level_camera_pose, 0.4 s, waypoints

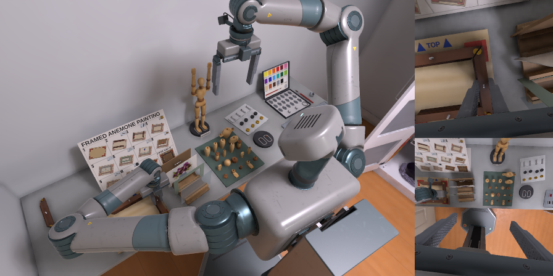R 114 532 697, 0 100 0, 88 0 47, 128. L -184 1086 531, 0 100 -1, 82 0 57, 23. Base. Camera 1132, 4 76 65, 100 -5 0
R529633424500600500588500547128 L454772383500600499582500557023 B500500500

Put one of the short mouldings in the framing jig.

L453772382501600499582500557000
